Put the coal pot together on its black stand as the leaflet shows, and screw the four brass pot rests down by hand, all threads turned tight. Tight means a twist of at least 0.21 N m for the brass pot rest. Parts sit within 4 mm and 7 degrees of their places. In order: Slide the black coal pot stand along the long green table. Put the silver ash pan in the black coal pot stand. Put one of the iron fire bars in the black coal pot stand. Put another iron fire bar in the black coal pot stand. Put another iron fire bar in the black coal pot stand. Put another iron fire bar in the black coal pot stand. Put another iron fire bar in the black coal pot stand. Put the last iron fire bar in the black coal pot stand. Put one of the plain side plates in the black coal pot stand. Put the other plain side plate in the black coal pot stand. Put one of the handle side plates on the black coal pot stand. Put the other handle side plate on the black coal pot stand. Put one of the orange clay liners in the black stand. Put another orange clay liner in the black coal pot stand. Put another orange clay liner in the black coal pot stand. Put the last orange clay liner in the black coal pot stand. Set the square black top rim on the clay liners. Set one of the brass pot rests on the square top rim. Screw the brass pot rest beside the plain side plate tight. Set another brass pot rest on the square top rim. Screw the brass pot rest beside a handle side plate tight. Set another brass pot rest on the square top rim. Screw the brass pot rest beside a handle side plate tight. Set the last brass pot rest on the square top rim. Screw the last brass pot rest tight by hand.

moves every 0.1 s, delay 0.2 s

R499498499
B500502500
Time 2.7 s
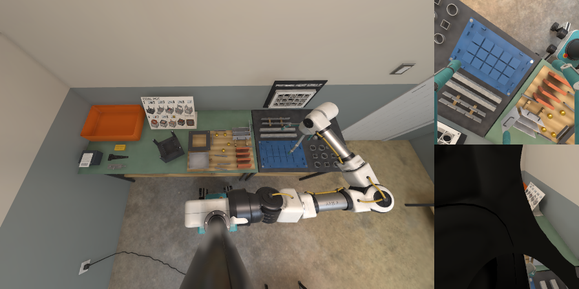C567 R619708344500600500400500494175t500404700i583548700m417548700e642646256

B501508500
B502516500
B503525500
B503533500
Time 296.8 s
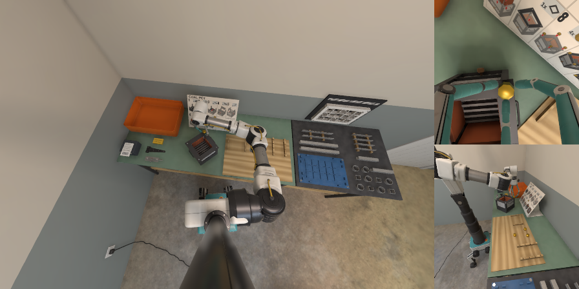C567 R475755385500600500600500504036t500476699i521513699m479512699e554684340

R500499499500428500500
R499499499500423500500e503485504
R499499498500421500500
R499498499500420500500
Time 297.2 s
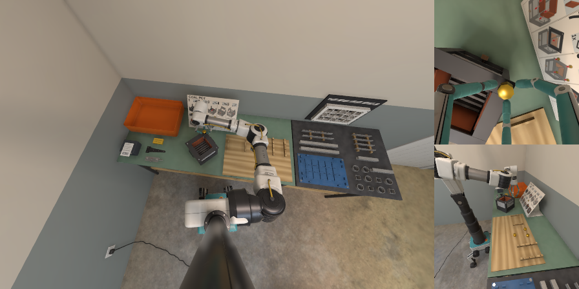C567 R475755385500600500572500569037t500475699i521513699m479512699e555680341

R499498499500420500500e502487503
R499499499500420500500
R499499499500420500500
R499499498500420500500e502488502
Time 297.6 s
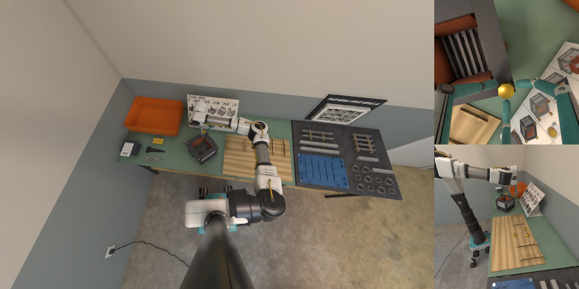C567 R475754385500600500491500600037t500475699i521513699m479512699e555675342

R499498499500420500500
R499498499500420500500
R499499499500421500500
R499499499500421500500e500490502
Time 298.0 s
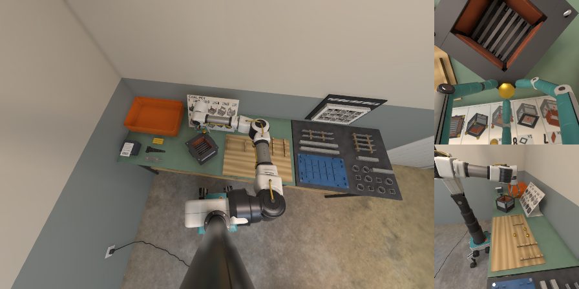C567 R475754385500600500416500555037t500475699i521513699m479512699e556672343

R499499499500420500500
R500499499500420500500
R499499499500420500500e499492501
R499499499500420500500
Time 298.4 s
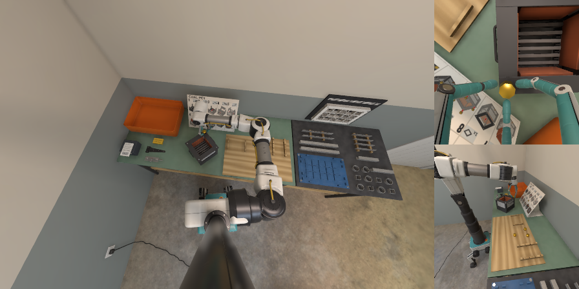C567 R475754385500600500405500469037t500475699i521513699m479512699e556669343

R499499499500420500500
R499500498500420500500e499493501
R499499498501421500500
R499498499501421500500
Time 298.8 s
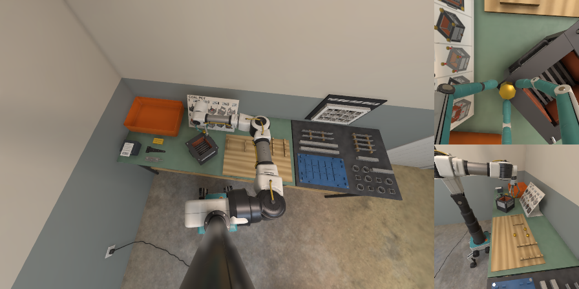C567 R475755385500600499465499406037t500475699i521513699m479512699e555667344

R499498499500420500500
R500499499500420500500t500504500i496498500m504498500e499493501
R499499499500420500500
R499499499500434500500t500504500i496498500m504498500
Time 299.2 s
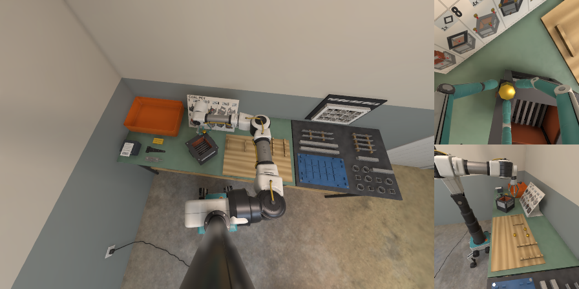C567 R474755385500600500551500414035t500476699i521512699m480512699e555665344

R499499499500457500500t500504500i496497500m499500500
Rt500504500i496497500
Rt500501500i499499500m502500500
Rt500512496i486491494m517491494
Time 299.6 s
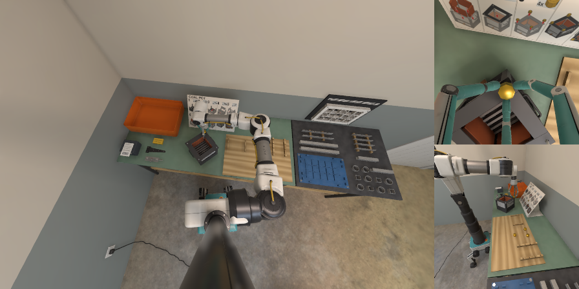C567 R475755385500600500590500456028t500481699i516510700m480511699e555664344

Rt500521492i474484488m529484489
R499499498501504500500t500523491i472483487m529483488
R499498498501523500500t500522492m527483488
R500498498500545500500t500521492e501502500
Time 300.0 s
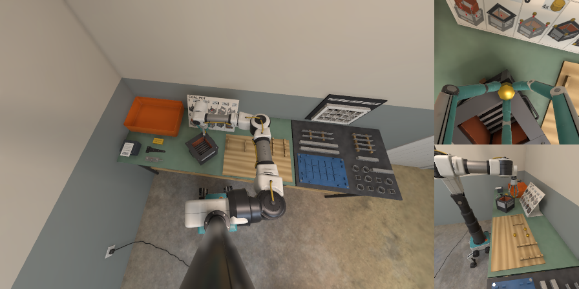C567 R474755385500600500590500457024t500482698i515509699m483510699e555664344

R500498499500561500500
R499498499500569500500
R499498499500572500500e501504499
R499498499500573500500
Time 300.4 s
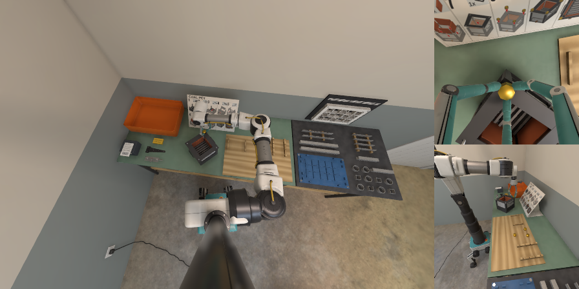C567 R475754385500600500552500415024t500482698i515509699m483511699e555665344

R499498499500573500500i471484487m526480488
R499499499500573500500t500524491i467482484m530478485
R498498499500573500500t500526490i464481482m532476484e498505500
R498498499500573500500t500529488i461480480m536474481
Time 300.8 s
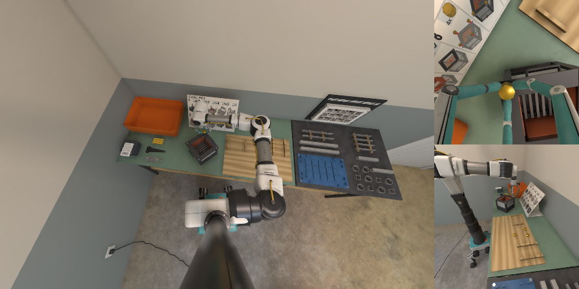C567 R475755385500600500474500404024t500483698i516508699m484511699e556667344

R498498500500573500500i460479479m536474480
R498498500500573500500i460480479
R498498500500573499500t500530488m535473481e498505499
R499498500500573499500
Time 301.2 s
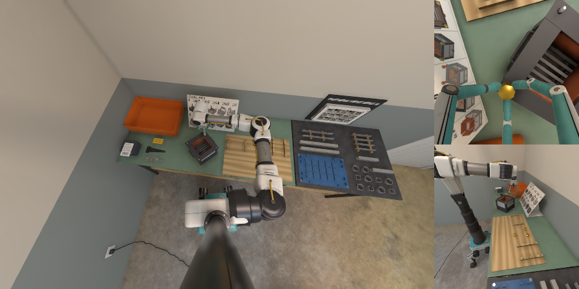C567 R474755385499600500411499453023t500483698i516507699m484511699e556669343

R499498500500573499500
R499498501501571500500
R499498501501560500500i459481479m534473481
R499498501501547500500e501504499
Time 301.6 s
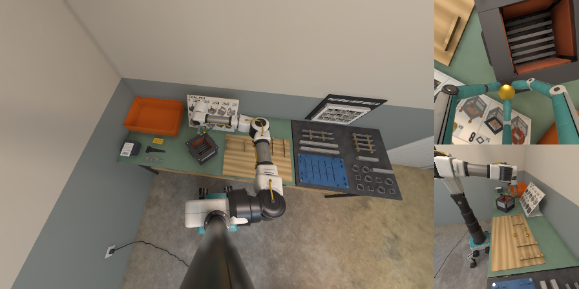C567 R474755385500600499405500532023t500483698i516507699m484510699e555671343

R499498501500537500500
R500498501500533500500
R500498501500531500500t501530488i459482479m534472481
R500498501500530499500
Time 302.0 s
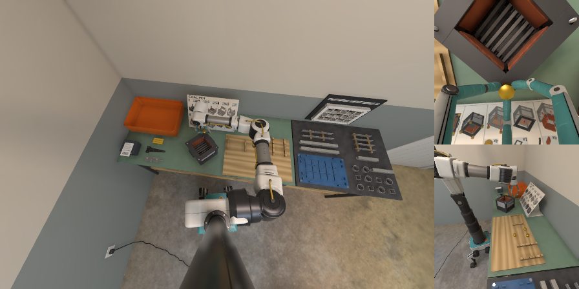C567 R474755385500600500431500573023t500483698i516507699m484510699e556673343

R500498501500530499500
R500498501500530499500
R500498500501531500500t501530488i458483479m533471481e500502500
R500498500501530500500
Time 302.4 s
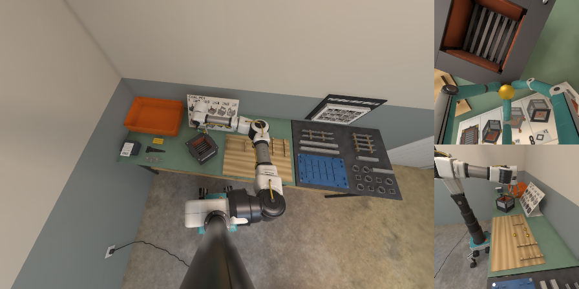C567 R474755385500600499459501591023t500482698i516507699m485510699e555675342

R500498500501524500500t501530488i457485479m532470481
R500499500500518500500
R500499500500514500500t501530488i456486478m531468481
R499499499500500500500
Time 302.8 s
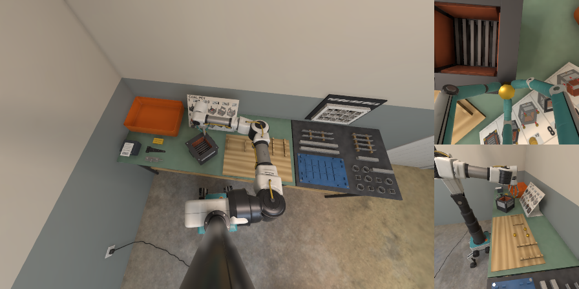C567 R474755385500600500487500599023t500483698i517506699m485511699e556675342

Rt501530488i455487478m530467480
hold
hold
Rt501529488m530467480
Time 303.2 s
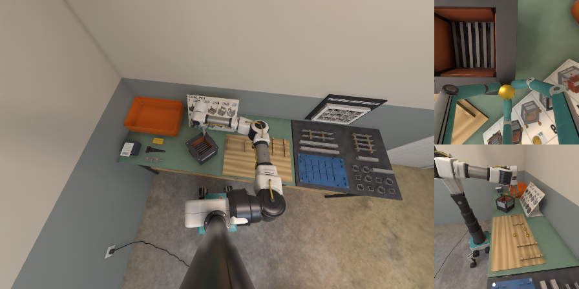C567 R474755385500600499487501599023t500483698i516506699m485511699e556675342

Rt501527490i462484482m531474483
Rt501512496i481495493m513487494
R500498499t500499500i500501500m499500500
Ri500501500m499500500
R499498499t500499500i500501500m498500500
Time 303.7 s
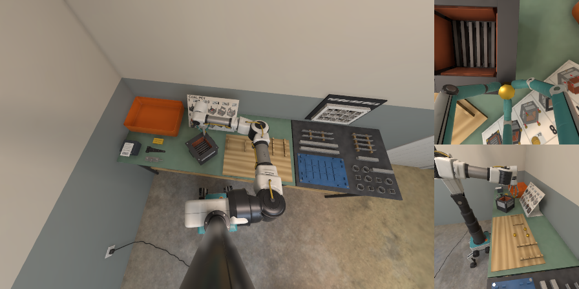C567 R474755385500600499486501599027t500481698i518507699m484512699e556675342

Rt500499500i500501500m498500500
Rt500498500i501502500m497501500
R499494499t500498500m498501500
R499487498t500500499m500500499
R502481497500498500500t500496500i504503500m497501500
R507477496500495500500t500496501i504504500m496501501
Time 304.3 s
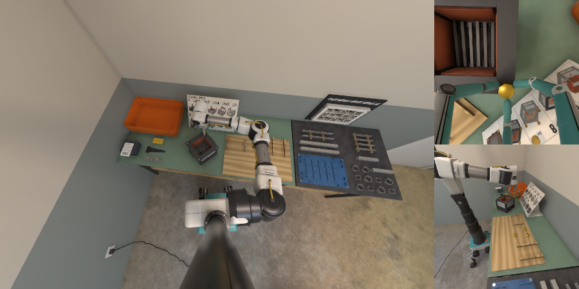C567 R474753385500600500487500599032t500478698i520509699m481513699e556675342

R520478493500487500500t500496501
R534482489500479500500t500498501i501502500
R547488485500471500500m499500500e550490493
R556493483500466500500e557490489
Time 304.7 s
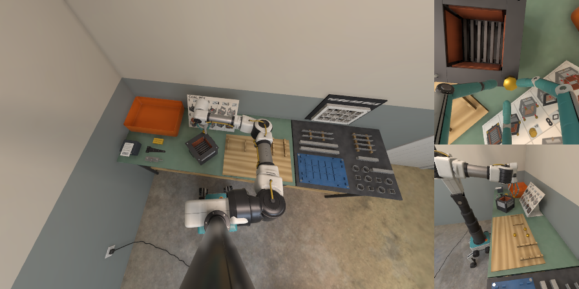C567 R480747383500600500475500597041t500473699i524513699m477514700e563672342

R560497481500464499500
R561500481500463499500
R560502480499462499500
R560504480499462499500
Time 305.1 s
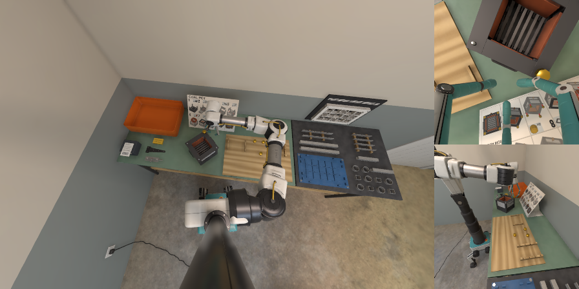C567 R498745378500600501440499580042t500473699i524513699m477514700e581669338

R560505481499462500500
R561506481500462500500
R561507481500463500500e552493466
R560508481500463499500
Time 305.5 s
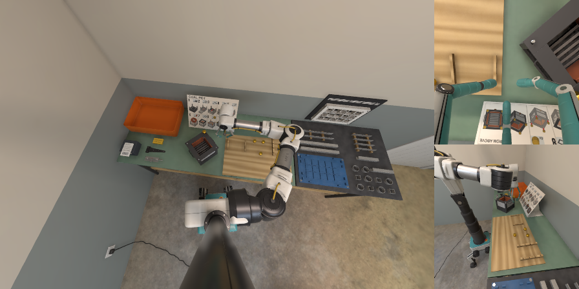C567 R518747372500600500412500547042t500473699i524513699m477514700e599668329

R560509481500463499500
R560510481500462499500
R560512480499462499500
R560513480500462499500
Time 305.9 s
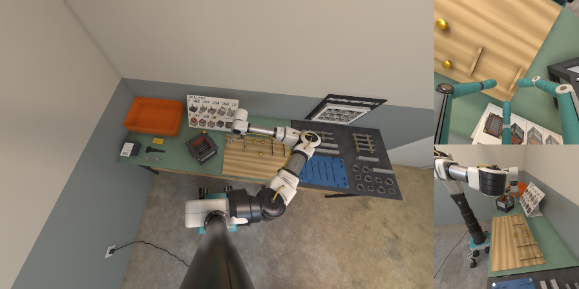C567 R538750366500600500400500507042t500473699i524513699m477514700e614666317

R560514481500463500500
R560515481500463500500
R559517481500463500500
R559519481500463499500
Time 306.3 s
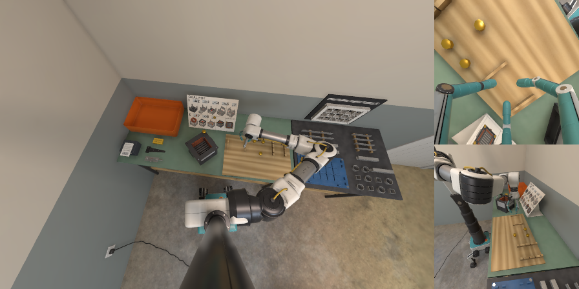C567 R558755360500600500406500466042t500473699i524513699m477514700e626665302

R558522482500464499500
R557525482500464500500
R553529483500467500500
R547533485500471500500
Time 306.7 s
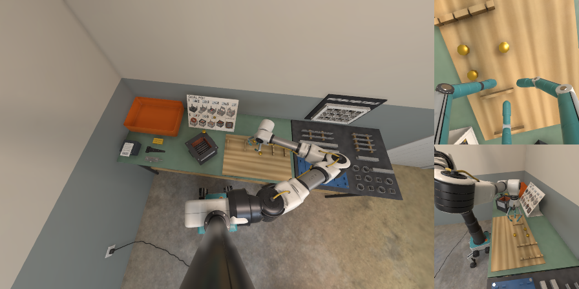C567 R577763355500600500428500431042t500473699i524513699m477514700e634663288

R534531488500478499500
R521527493501486499500e503501492
R510518496e501499498
Re500499500
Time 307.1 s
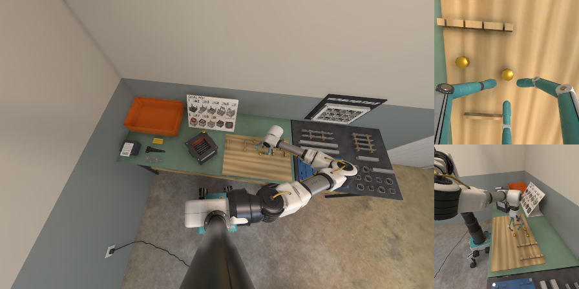C567 R589773351500600499449499414042t500473699i524513699m477514700e636664281

hold
hold
R499499499500500500500
hold
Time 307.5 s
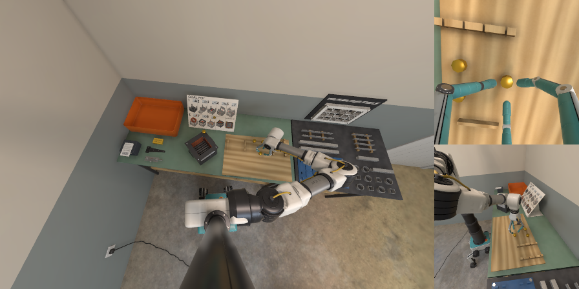C567 R590776351500600500451500413042t500473699i524513699m477514700e636663282

hold
R499503499500498500500
R499507499500495500500
R499514498500490500500
R499519498500488500500
R499522498500490500500
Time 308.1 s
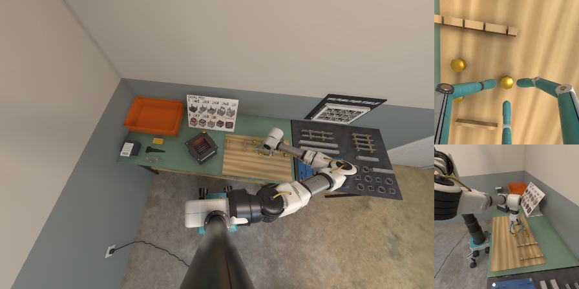C567 R590778351500600500456500410042t500473699i524513699m477514700e636664282

R499521499
R499519500500497500500
R499515499
R499510499
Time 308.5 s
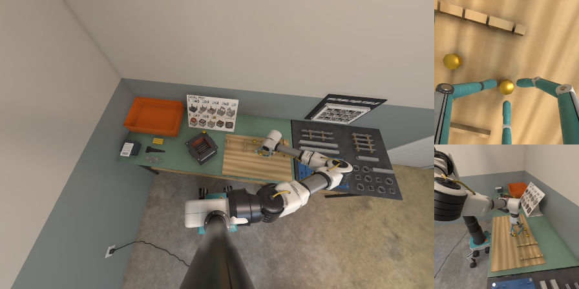C567 R590785351500600499464499407042t500473699i524513699m477514700e635667285

hold
hold
Rt500503500i498499500m502498500
Rt500505500i496498500m504497500
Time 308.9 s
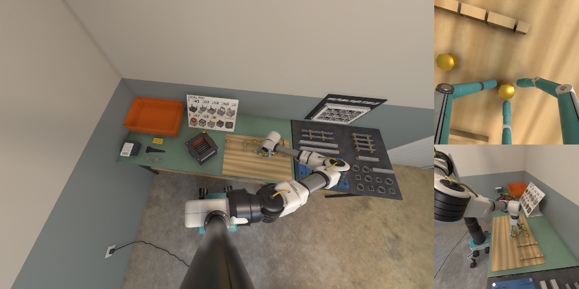C567 R590788351500600499464499407042t500473699i524513699m477514700e634668285

Rt500505500i496498500m504498500
Rt500505500i496498500m504498500
Rt500505500i496498500m504498500
Rt500505500i496498500m504498500
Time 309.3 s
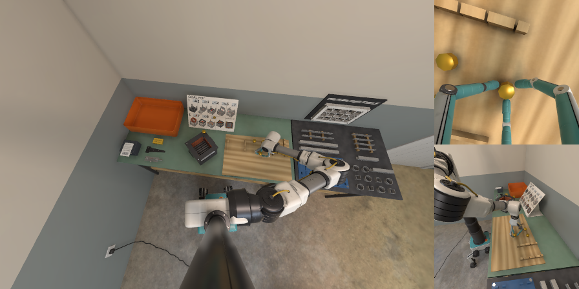C567 R590788351500600500464499407031t500479699i519511699m481511699e634668285

Rt500499500i496498500m501500500
Rt500504498i496497498m505497498
Rt500509497i490494496m511493496
Rt500510497i490494496m512493496
hold
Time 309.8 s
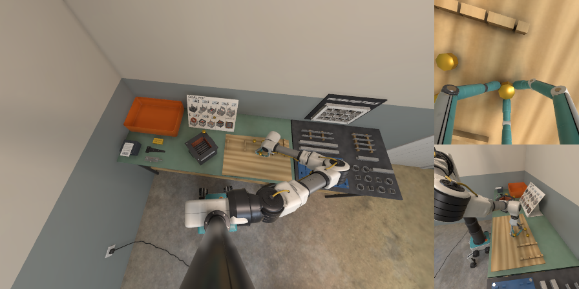C567 R590788351500600499464499407026t500481699i517510699m483510699e634668285

Ri490494497
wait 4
R499499499
R498499499
hold
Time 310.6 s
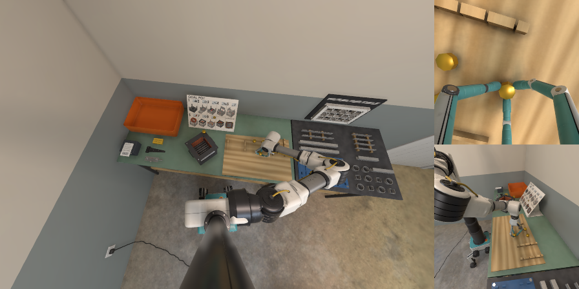C567 R590788351500600500464499407025t500482699i517510699m483510699e634668285

hold
R499492499
R498484499
R496470500501498500500
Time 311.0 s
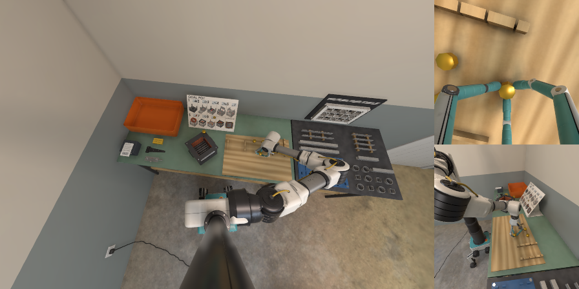C567 R590788351500600499464499407025t500482699i517510699m484510699e634668285

R490459501501495500500
R478451503500489500500i488494496m511492496
R464448505500482500500t500510497i486493495m512491495
R452450506500476499500t500511497i485492495m514490495
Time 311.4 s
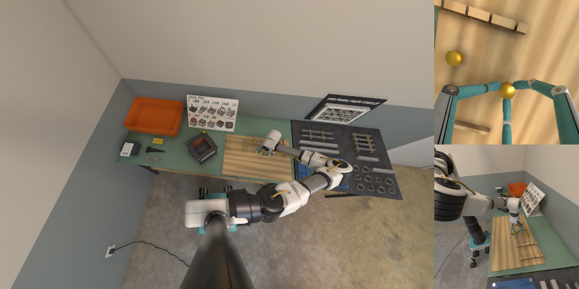C567 R588779351500600500467500406025t500482699i517510699m484510699e635665283

R445454506500472499500t500512496i485491494m515490494e489493527
R441459506500470499500m516491494
R439462505499470500500t500512497
R437465504499469500500
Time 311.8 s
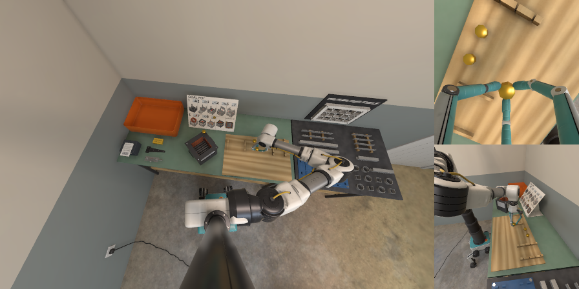C567 R573763353500600501493501400025t500482699i516510699m483509699e632662291

R436467503499468500500
R436470502500468500500
R436471501500467500500e470493541
R435473499500467500500e467493541
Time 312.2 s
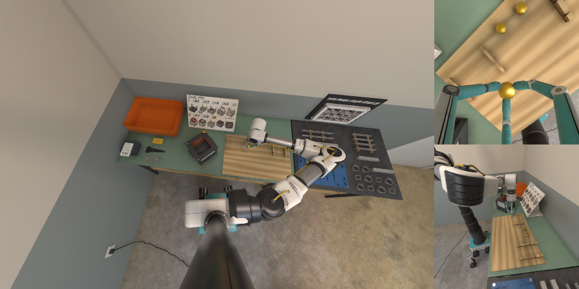C567 R554752355500600500528500404025t500482699i516510699m483509699e625661305

R434474498500467501500e463491541
R434477497500467501500i486490495
R433478497500466501500
R433481496500466500500
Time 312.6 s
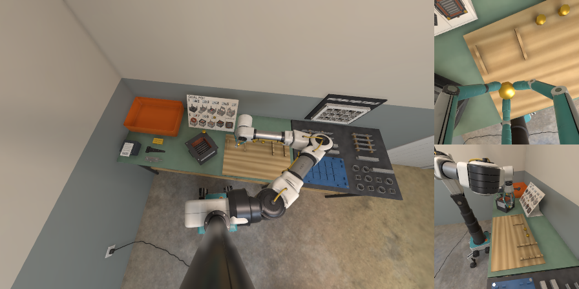C567 R533744355500600500561500421025t500482699i516510699m483509699e613659319

R433484494500466500500
R436489493500468500500
R443495492500471500500e455498526
R457501493500478501500e468500517
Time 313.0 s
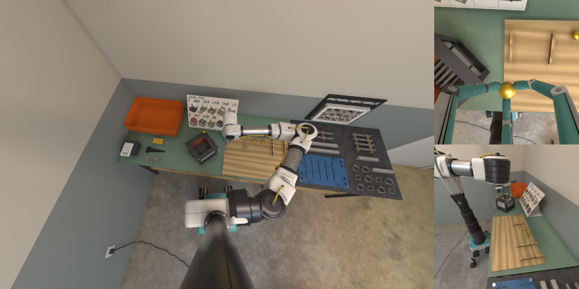C567 R512739354500600500586500450025t500482699i516509699m483509699e597658331

R472506495500486501500
R485506497500493501500
hold
R497501498
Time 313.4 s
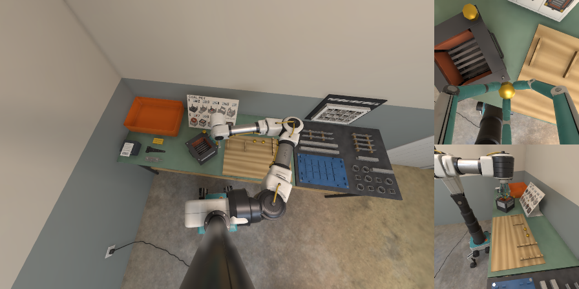C567 R499739353500600499596500472025t500482699i517509699m483509699e588658336

hold
R499499498501500500500
hold
hold
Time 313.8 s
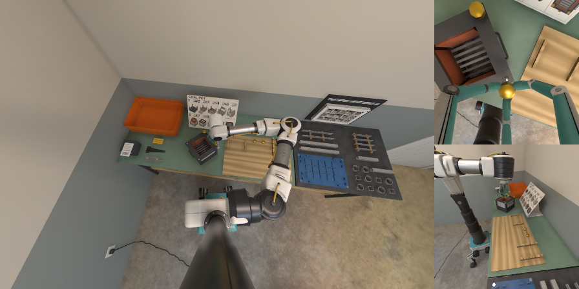C567 R498740353499600499596500473025t500482699i517509699m483509699e588659336

hold
R499505499500498500500
R499512499500496500500
R499522499500493500500
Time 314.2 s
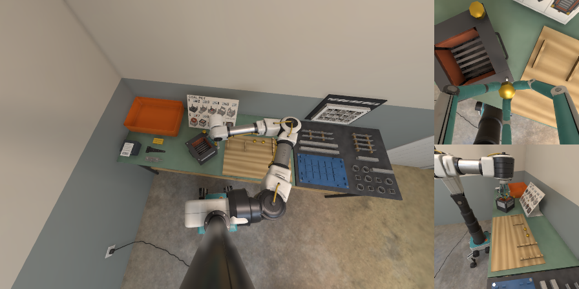C567 R498740353500600500596500473025t500482699i517509699m483509699e588659336

R499528499500491499500
R499529498500492499500
R499524498500494500500
R499517499
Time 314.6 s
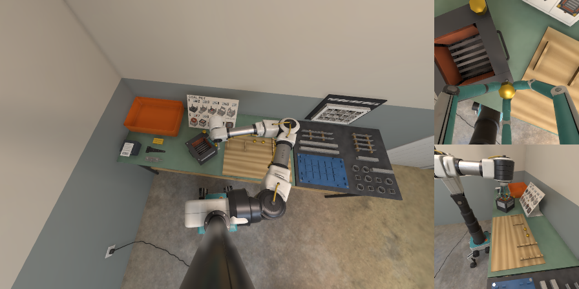C567 R498748353500600500598500481025t500482699i517509699m483509699e587663336

R500512498
R500507499
hold
hold
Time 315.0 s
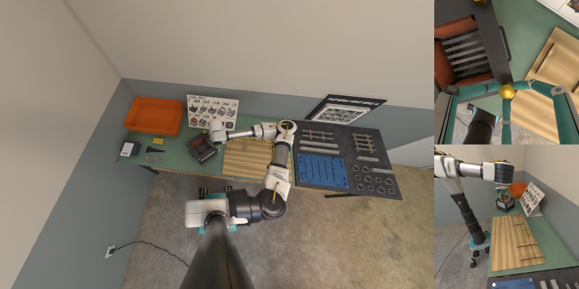C567 R498754352500600500599500484025t500482699i517509699m484509699e586666336

hold
R499501499500525500500
R499501499500549500500
R498501499500569500500
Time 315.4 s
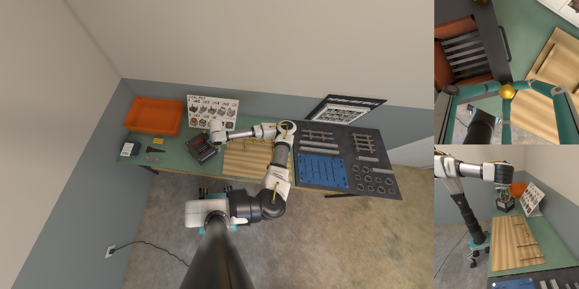C567 R498754353500600500599500483025t500482699i517509699m484509699e587666336

R498501499500576500500e502512497
R498501499500579500500
R498501499500580500500i484492494m514490495
R499500500499580500500
